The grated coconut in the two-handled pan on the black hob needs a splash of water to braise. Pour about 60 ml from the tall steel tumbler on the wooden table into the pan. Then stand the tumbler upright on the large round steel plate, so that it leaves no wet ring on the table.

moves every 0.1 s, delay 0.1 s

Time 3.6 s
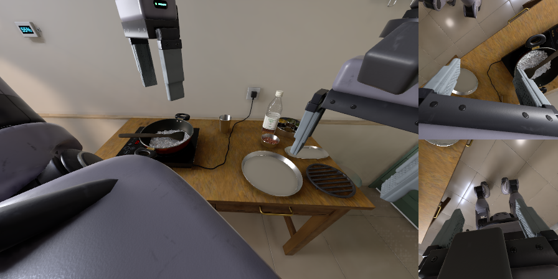C537 R544539283499600500567500426094e583497223 L477523319500600500433500574094e410488301

hold
R500502500 L500502500
R500508500e500508500 L500508500e500508500
R500515500e500516500 L500515500e500516500
R500522500e500522500 L500522500e500522500
R500527500e501524500 L500527500e499524501
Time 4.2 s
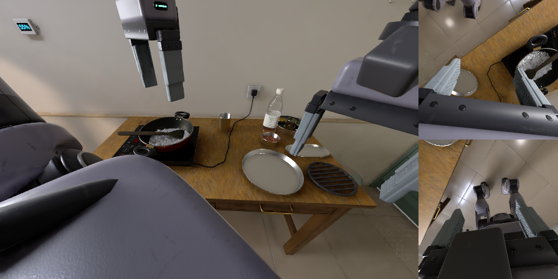C537 R544539282499600500567500426094e583496223 L477523319500600500433500574094e410487301

R500527500e501524500 L500527500e499524501
R500524500e501523500 L500524500e499523501
R500521500e500522500 L500521500e500521500
R500522500e500522500 L500521500e500521500
R500521500e500521500 L500521500e500521500
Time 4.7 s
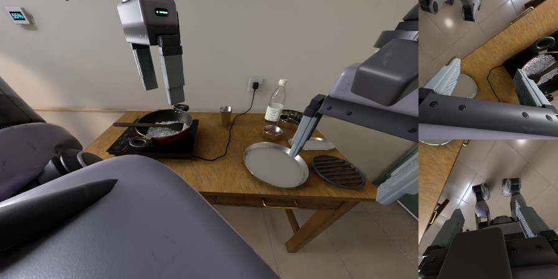C537 R544541283499600500567500426094e584498223 L477525319500600500433500574094e409489302

R500520500e500521500 L500521500e500521500
R500520500e500521500 L500520500e500521500
R500519500e499520500 L500518500e501520499
R500514500e498517499 L500513500e502517498
L500506500
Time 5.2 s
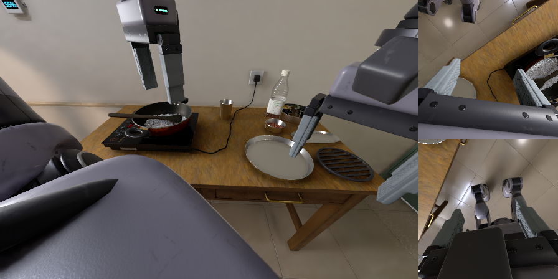C537 R544540283499600500567500426094e583497223 L477524319500600500432500574094e410489301

hold
hold
hold
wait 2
L501500500500500499500
L504500502498498496500
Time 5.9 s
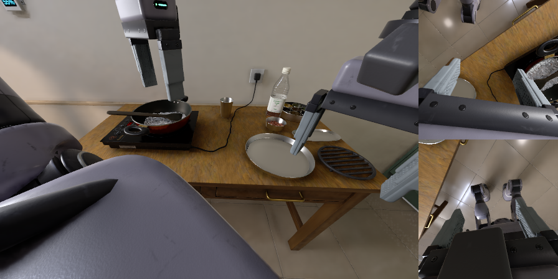C537 R544539283499600500567500426094e583497223 L477523319500600500433500574094e410488301

L507500504496496492500e495506502
L511500506495494487500e493509503
L515499508493492483500e490513505
L519496511491490479500e489517507
L522493515488487476500e488520508
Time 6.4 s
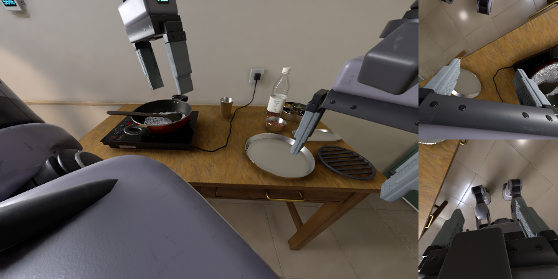C537 R544539283499600500567500426094e583497223 L482523322518598493428518567094e407492303

L524489519486485473500e487523510
L526484525484483470500e487526512
L526480532481481467500e488530514
L525477540478479466500e489533516
L522475548475478466500e492535518
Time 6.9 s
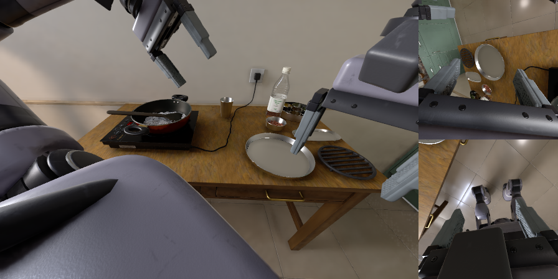C537 R544539283499600500567500426094e583497223 L494516333566573482435568535094e401504309

L519475556472477466500e496535519
L515479564469476466500e499538520
L512485572466475467500e503539522
L510495578464475470500e508537523
L510507581463476472500e514532524
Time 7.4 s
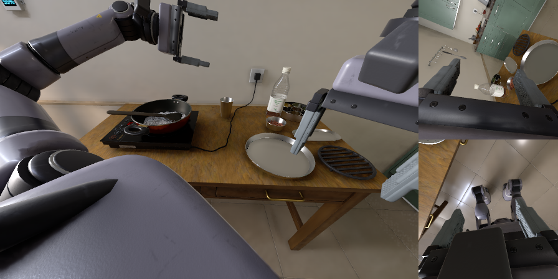C537 R544539283499600500567500426094e583497223 L504506368600507500493593464094e401527322

L511520581462476475500e517531525
L514533579461477479500e523529525
L518543573462478482500e527525525
Re500500500 L521556565463478486500e530521523
L523561555464478490500
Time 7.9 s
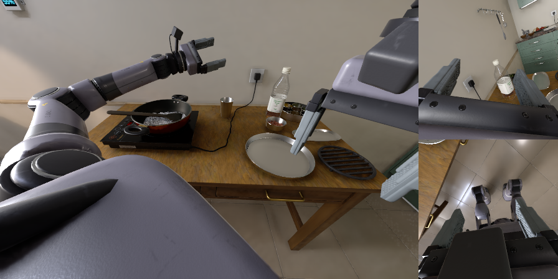C537 R544539283499600500567500426094e583497223 L511522409588485546547543423094e414542335

L525562544467479493500
L524562534471479496500
L521562525474479499500e536505517
L517555518478480502500e534498514
L513547512482480504500e532495511
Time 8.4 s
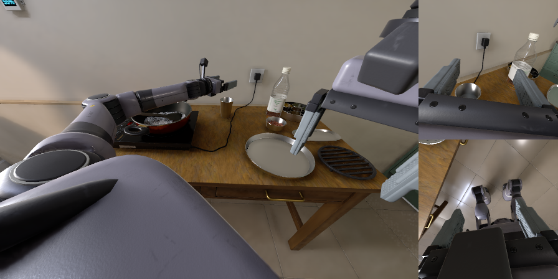C537 R544539283500600500567500426094e583497222 L522551427566509575575501434094e428545342

L509540507485481505500e532493510
L505532504489482505500e528492507
L501524503492484505500e526491506
L499518502494485505500e523492504
L497512501496487505500e520493504
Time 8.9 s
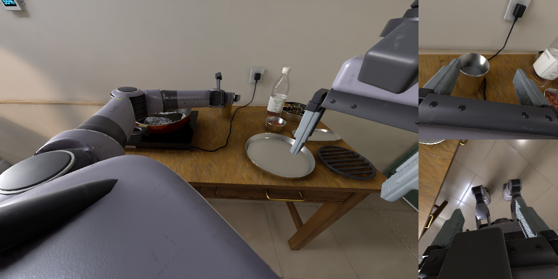C537 R544539283499600500567500426094e583497223 L526571431534533588594495465094e447541347

L496507500497489504500e515494502
Re500499500 L496504500498491503500e513493501
L497502500500493502500e509494500
L498501500500496502500
hold
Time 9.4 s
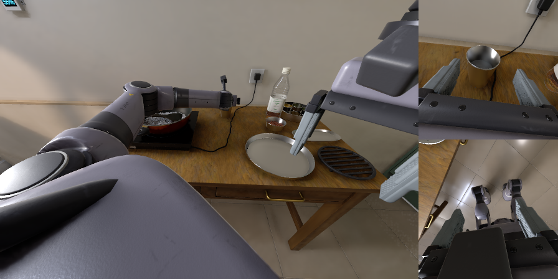C537 R544539283499600500567500426094e583497223 L525574431518537591598499481094e452539348

hold
hold
L501504501500499500500
L501508504500497500500
L501515508500493500500
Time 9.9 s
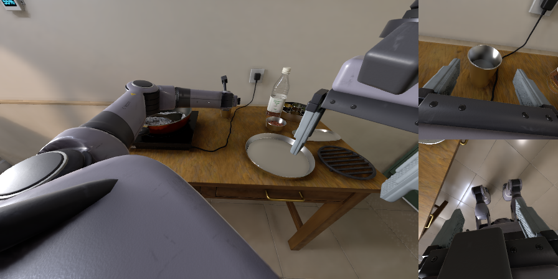C537 R544539283499600500567500426094e583497222 L524575431515538591599500483094e453538348

L501520512500490500500
L502524516500490500500
L502525521500490500500
L501522523500492500500
L501517523500495500500
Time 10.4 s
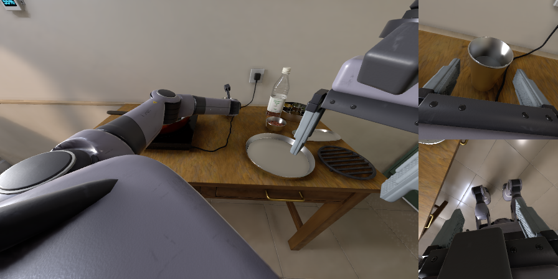C537 R544539283500600500567500426094e583497222 L525586439500537593600500500094e468544347

L499511522
L500508518500499500500
L500505513
L500502508
hold
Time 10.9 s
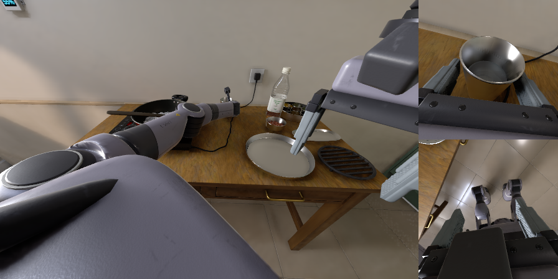C537 R544539283499600500567500426094e583497222 L525591449497537593600500504094e487553340

L500500501
hold
L500500501500500500460
L500500501500500500460
L500500500500500500460
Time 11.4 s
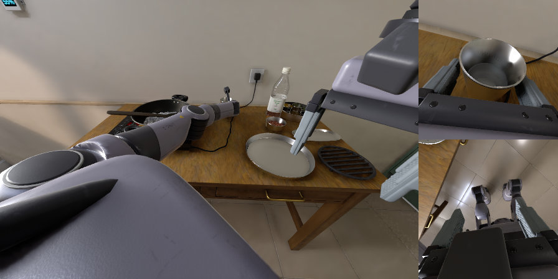C537 R544539283499600500567500426094e583497222 L525591449497537593600500503094e488554339

hold
L500500500500500500460
L500500500500500500490
L500499500500500500490
L500496500500500500490
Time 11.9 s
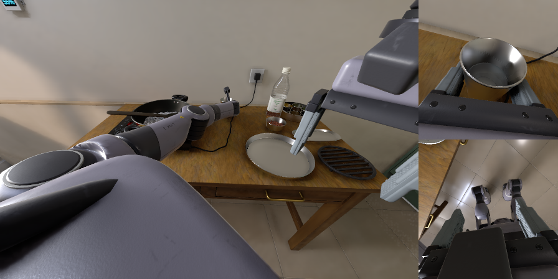C537 R544539283499600500567500426094e583497222 L525591449497537593600500503073e488554339

L500490500
L498481499
L497473498
L492467494
L486464488
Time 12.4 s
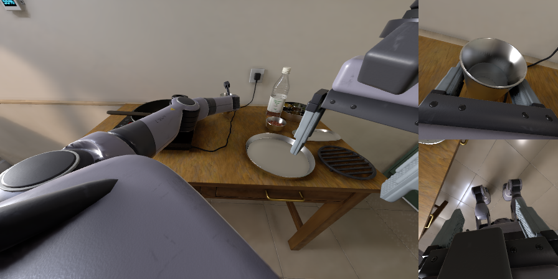C537 R544539283499600500567500426094e583497222 L523581448497538593600500504073e478546344

Re500500500 L478464483e449472512
L473466479
L470468476
L468468475500500500500
L468468475
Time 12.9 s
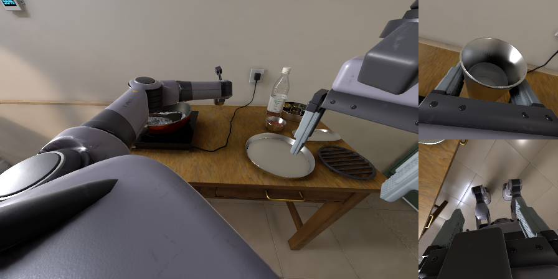C537 R544539283499600500567500426094e583497222 L510564437497538593600500503073e451535348

L469469476
L473472479
L477477482
L484484488
L490490493
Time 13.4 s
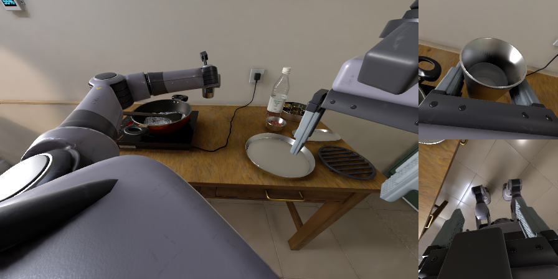C537 R544539283499600500567500426094e583497222 L497552427497538592600500503073e436533345

L496495497
hold
hold
L500499500
L499499499
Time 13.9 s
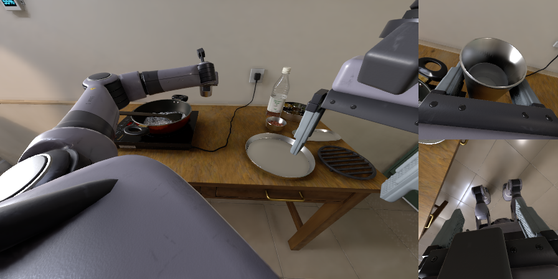C537 R544539283499600500567500426094e583497222 L496550426497538592600500504073e433533344

L496499495501500499500
L491499489500500497500
L484499481499499494500
L478499473499499492500
L473499466499499489500
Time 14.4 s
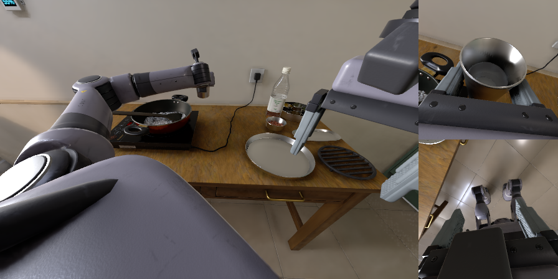C537 R544539283499600500567500426094e583497222 L490550419499539592600492504073e424535340

L470498462499498485500
L469499462498498483500
L471500463498499482500
L474501466498499481500e466518467
L476503468498498481500e469520467
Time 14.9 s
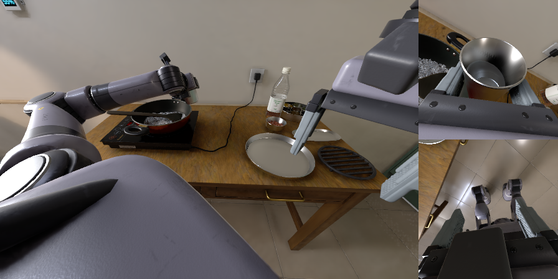C537 R544539283499600500567500426094e583497222 L476550401508540591594466507073e407540329

L479505471497499480500e472521465
L481505475498499480500e476520465
L486505481498499481500e481519469
L491504487498500481500e488517474
L496503492498500482500
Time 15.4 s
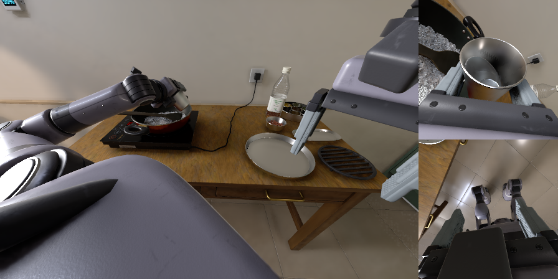C537 R544539283499600500567500426094e583497222 L466552388520539590576436511073e393550312

L499503496498500483500
L501503499499500486500
L500502500499500488500
L500501500499500490500
L500500500499500491500
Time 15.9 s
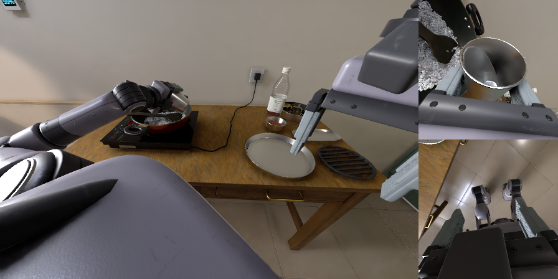C537 R544539283499600500567500426094e583497222 L466554387530534589555418513073e390557304

L500500500500500492500
L500500500500500492500
L499499500500500492500e500509494
L499498500499500492500
L500498500499501494500
